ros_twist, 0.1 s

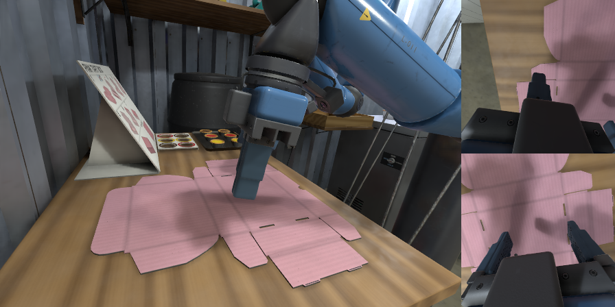R 495 -15 928, 34 2 -94, 16 -99 4, 94. L 570 201 939, 17 3 -99, -3 -100 -4, 0. Base. Camera 645 437 1068, -20 -92 -32, -98 19 7

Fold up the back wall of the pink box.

right_twist: {linear: {x: -0.009, y: 0.000, z: -0.207}, angular: {x: 0.00, y: 0.00, z: 0.00}}
right_gripper: {position: 0.094}
left_twist: {linear: {x: 0.112, y: 0.030, z: -0.107}, angular: {x: 0.00, y: 0.18, z: 0.00}}
left_gripper: {position: 0.000}
cmd_vel: {linear: {x: 0.000, y: 0.000}, angular: {z: 0.00}}
